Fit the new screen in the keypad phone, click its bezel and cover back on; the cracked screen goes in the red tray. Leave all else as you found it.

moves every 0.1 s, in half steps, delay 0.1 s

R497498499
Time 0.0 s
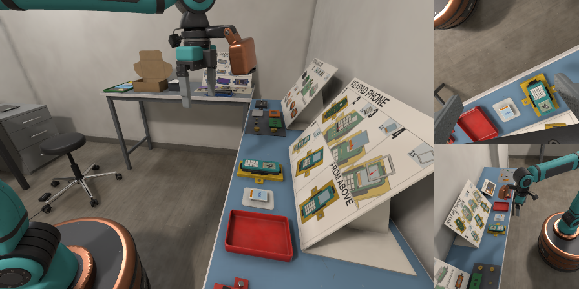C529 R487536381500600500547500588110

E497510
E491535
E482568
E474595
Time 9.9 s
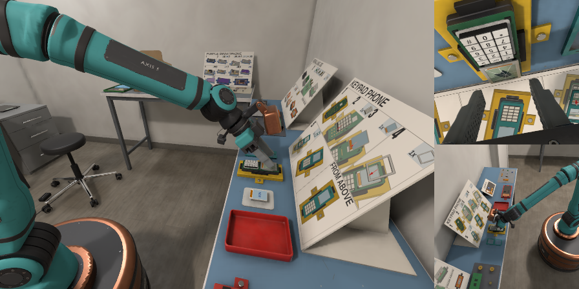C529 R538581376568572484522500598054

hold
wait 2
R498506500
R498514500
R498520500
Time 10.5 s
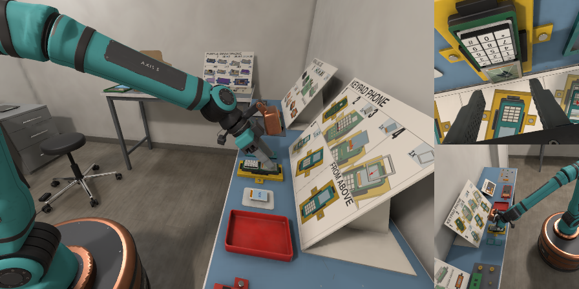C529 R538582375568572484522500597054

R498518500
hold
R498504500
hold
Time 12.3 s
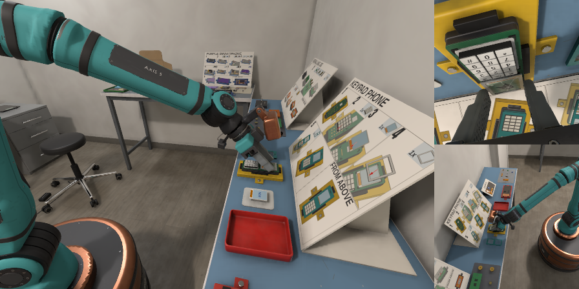C529 R538585376567572484522500597041

R501460522
R507468558
R515480593
R519492619
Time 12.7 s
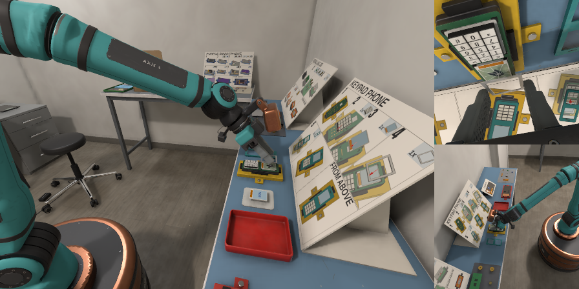C529 R539580379568572484522500597041

R520494631
R519496635
R519500633
R518516623
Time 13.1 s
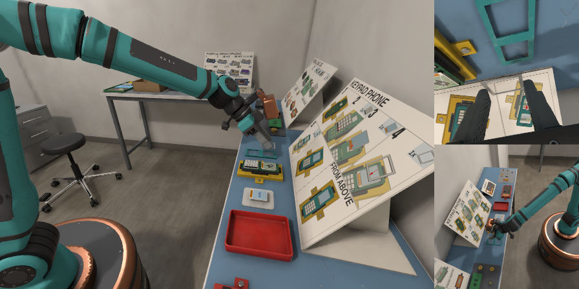C529 R543579400567572484523501597041

R516534605
R510550568
R504556534
R498546511
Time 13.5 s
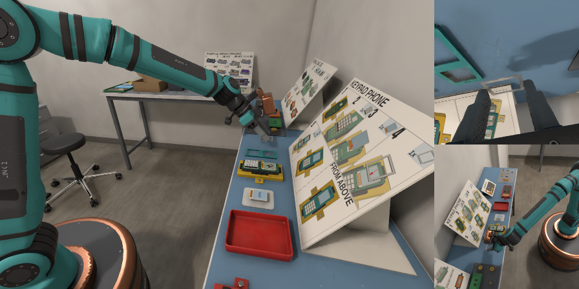C529 R546584418567572484523501597041

R497532503
R496516499
R498506499502500500513
hold
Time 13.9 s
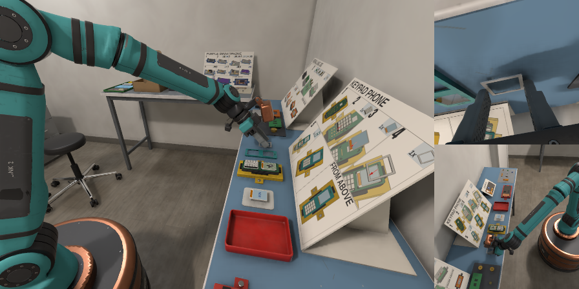C529 R546591420568572484522500597041

hold
R498496500
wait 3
R498482499
R498466499500500500494
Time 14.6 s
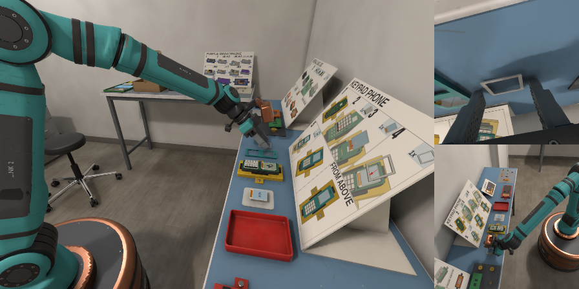C529 R546591420568572485522500597054

R496438491
R495424479
R489436445
R484462411
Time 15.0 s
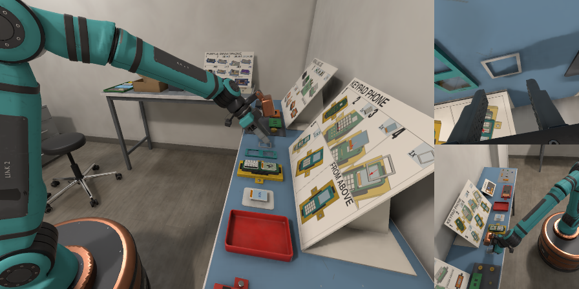C529 R546584418568572485522500597048

R478482388
R476492376
R475494374
R475496374
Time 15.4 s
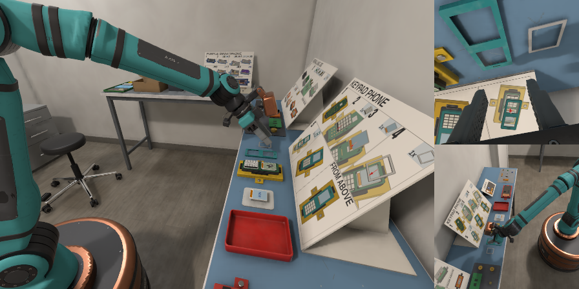C529 R543579402568572485522499598048

R477498380
R479500392
R484508420
R488516449
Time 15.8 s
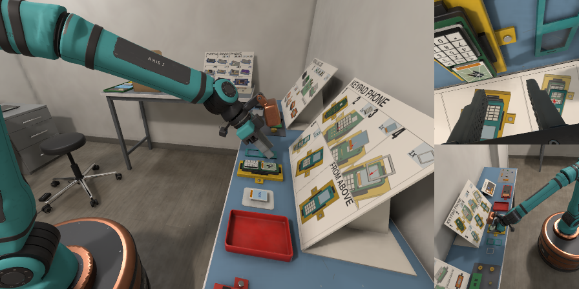C529 R539579382568572485522499598048

R492516475
hold
R497500497
hold
